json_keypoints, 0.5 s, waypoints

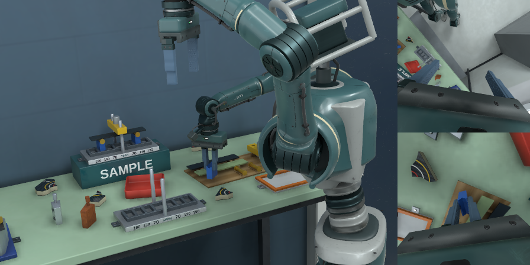R 441 -251 965, 0 -1 -100, 100 -8 0, 20. L 277 311 1421, 0 0 -100, 0 100 0, 110. Base. Camera -195 1411 1688, 36 -88 -32, -93 -36 -6
{"right": {"points": [441.0, -250.5, 1085.0, 421.7, -249.7, 965.0, 461.2, -253.0, 965.1]}, "left": {"points": [276.7, 311.1, 1540.8, 276.7, 376.2, 1420.8, 276.7, 246.2, 1420.7]}, "base": [0.0, 0.0, 0.000]}

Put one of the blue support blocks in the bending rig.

{"right": {"points": [452.6, -217.0, 1190.0, 443.1, -218.5, 1069.9, 463.3, -216.6, 1070.0]}, "left": {"points": [276.2, 311.6, 1541.0, 276.2, 376.5, 1420.9, 276.1, 246.5, 1421.0]}, "base": [-0.3, 0.0, 0.000]}
